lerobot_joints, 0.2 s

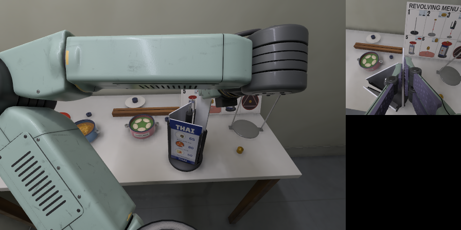R joints -49 119 49 136 90 102 -98, 595 -131 308, 76 6 -65, 8 -100 0, 2. Torso joints 614. Base. Camera 239 -8 550, 74 -7 -67, -9 -100 0
{"j1.pos": -49.3, "j2.pos": 119.3, "j3.pos": 49.4, "j4.pos": 136.5, "j5.pos": 90.4, "j6.pos": 101.8, "j7.pos": -97.8, "grip.pos": 2, "t1.pos": 613.7, "forward.pos": 0.0, "left.pos": 0.0, "turn_left.pos": 0.0}

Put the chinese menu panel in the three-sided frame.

{"j1.pos": -49.1, "j2.pos": 118.3, "j3.pos": 54.5, "j4.pos": 141.3, "j5.pos": 93.5, "j6.pos": 99.4, "j7.pos": -102.3, "grip.pos": 0, "t1.pos": 613.7, "forward.pos": 0.0, "left.pos": -0.2, "turn_left.pos": 0.0}
